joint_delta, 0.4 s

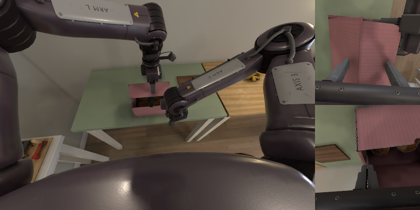R joints 102 24 -124 127 -71 -58 16, 479 -106 150, 79 -1 -62, 3 100 3, 2. L joints 122 2 -118 83 -67 35 80, 499 -19 248, -1 0 -100, -100 0 1, 78. Torso joints 798. Base. Head -6 57. Camera 125 -8 645, 53 -5 -84, -10 -100 0

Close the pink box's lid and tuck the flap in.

R502502501499503503495498 L452480470452525474480494 B500500500
